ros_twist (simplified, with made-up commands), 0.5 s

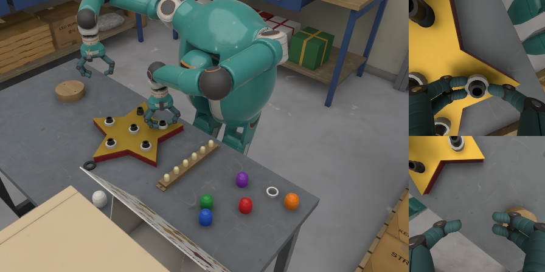R 357 -341 143, 1 1 -100, 74 -68 0, 48, tips 0 -33 129, 12 32 131, -12 32 131. L 318 -23 39, 0 1 -100, -79 61 1, 31, tips 0 26 129, 12 -23 130, -12 -23 131. Base. Camera 1048 807 948, -57 -49 -66, -66 75 1

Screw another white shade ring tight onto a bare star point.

right_twist: {linear: {x: 0.000, y: 0.000, z: 0.000}, angular: {x: 0.00, y: 0.00, z: 0.00}}
right_gripper: {position: 0.049}
right_thumb: {thumb_x: 0.000, thumb_y: 0.000, thumb_z: 0.000}
right_index: {index_x: 0.000, index_y: 0.000, index_z: 0.000}
right_middle: {middle_x: 0.000, middle_y: 0.000, middle_z: 0.000}
left_twist: {linear: {x: 0.000, y: -0.002, z: -0.001}, angular: {x: 0.01, y: 0.01, z: -1.68}}
left_gripper: {position: 0.035}
left_thumb: {thumb_x: 0.000, thumb_y: 0.024, thumb_z: 0.009}
left_index: {index_x: 0.000, index_y: -0.021, index_z: 0.007}
left_middle: {middle_x: 0.000, middle_y: -0.021, middle_z: 0.007}
cmd_vel: {linear: {x: 0.000, y: 0.000}, angular: {z: 0.000}}
